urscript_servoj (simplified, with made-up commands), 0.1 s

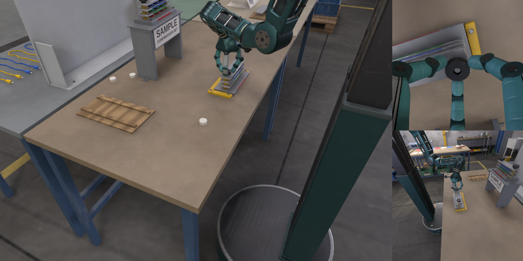R joints 23 9 89 -40 -111 -76, 350 -188 901, 0 -1 -100, 73 68 -1, 33, tips 0 -25 152, 21 12 152, -21 12 152. Torso joints 828. Base. Camera -4 763 1442, 35 -67 -65, -89 -45 -2
servoj([0.4048, 0.1560, 1.5470, -0.6905, -1.9383, -1.3297])
rq_move(198)
set_thumb([0.000, -0.025, 0.152])
set_index([0.021, 0.012, 0.152])
set_middle([-0.021, 0.012, 0.152])
set_torso([0.828])
set_base([0.000, 0.000, 0.0000])

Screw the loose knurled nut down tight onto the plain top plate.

servoj([0.4047, 0.1555, 1.5478, -0.6897, -1.9377, -1.3324])
rq_move(183)
set_thumb([0.000, -0.029, 0.152])
set_index([0.026, 0.014, 0.152])
set_middle([-0.026, 0.015, 0.152])
set_base([0.000, 0.000, 0.0001])
